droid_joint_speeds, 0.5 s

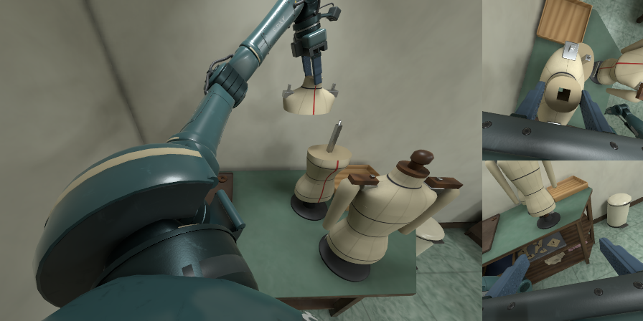R joints -23 21 44 126 -85 87 -53, 319 -314 975, 57 71 -42, 75 -66 -9, 110. L joints 108 51 -61 52 -100 110 -22, 546 465 1274, 34 -15 -93, -40 -92 0, 54. Torso joints 432. Base. Head 61 37. Camera 71 77 1374, 39 70 -60, 87 -49 0

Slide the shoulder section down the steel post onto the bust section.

[0.00, 0.00, 0.00, 0.01, 0.00, 0.00, 0.00, 0.00, -0.06, -0.32, -0.03, -0.04, -0.03, -0.15, 0.30, 0.60, 0.000, 0.000, 0.000, 0.000, 0.00, 0.00]
